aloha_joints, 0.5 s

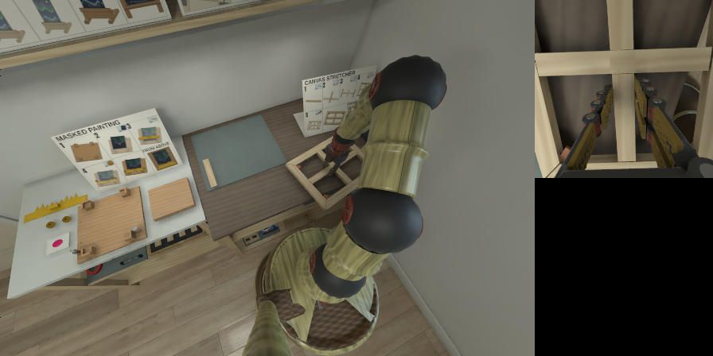R joints 28 17 39 99 -4 23 -136, 473 -242 38, 2 -4 -100, -93 -38 0, 29. Torso joints 259. Base. Camera 41 173 912, 46 -10 -88, -22 -98 0
[0.484, 0.300, 0.682, 1.719, -0.076, 0.399, -2.375, 0.22, 0.259, 0.000, 0.000, 0.000]

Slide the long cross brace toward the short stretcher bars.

[0.405, 0.235, 0.714, 1.805, -0.077, 0.349, -2.350, 0.13, 0.259, 0.000, 0.000, 0.000]
